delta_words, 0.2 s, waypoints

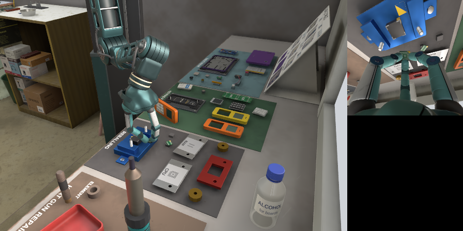R -65 453 612, 23 96 -13, 95 -20 23, 12, tips 0 -17 153, 16 9 153, -7 4 152. Base. Camera 518, 0 53 85, 100 0 0

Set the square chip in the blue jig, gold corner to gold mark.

R left 15 up 1 away 12 tipaway 2 ccw 8 tipleft 6 close 12t500502499i497499499m501499499
